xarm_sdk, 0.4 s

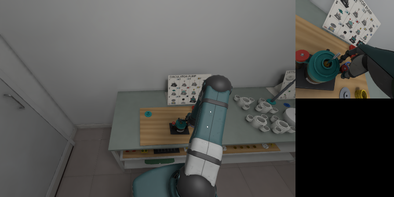R 498 -259 868, 0 0 -100, 85 -53 0, 9, tips 0 29 125, 31 63 126, 7 45 69. Camera 18 158 1739, 67 -12 -73, -18 -98 0
arm.set_servo_cartesian([498.2, -259.2, 867.9, 179.9, 0.1, 57.8])
arm.set_gripper_position(84)
arm.move_thumb(-0.4, 29.4, 125.2)
arm.move_index(30.5, 62.9, 126.2)
arm.move_middle(6.9, 44.9, 69.5)

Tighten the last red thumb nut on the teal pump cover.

arm.set_servo_cartesian([498.2, -259.3, 868.0, 179.9, 0.0, 57.9])
arm.set_gripper_position(0)
arm.move_thumb(15.2, 44.7, 124.0)
arm.move_index(22.6, 45.7, 121.4)
arm.move_middle(6.9, 44.8, 68.7)
